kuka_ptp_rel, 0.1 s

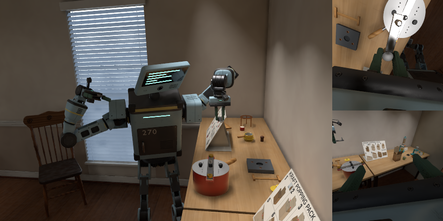R joints 60 63 50 140 -70 87 9, 255 -321 525, 81 58 -7, 57 -74 35, 110. L joints 10 133 29 108 -45 88 23, 380 335 386, 2 0 -100, -17 -99 0, 23. Torso joints 467. Base. Camera 1750 -109 838, -96 10 -27, 12 99 -5

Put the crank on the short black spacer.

R: PTP_REL {A1 0.07, A2 0.14, A3 -0.05, A4 0.08, A5 0.04, A6 -0.11, A7 0.14}
L: PTP_REL {A1 0.10, A2 -0.13, A3 -0.07, A4 0.05, A5 -0.06, A6 0.04, A7 -0.03}
L: GRIP(0.5)
SET_base({forward 3.7, left -8.9, turn_left -2.25})
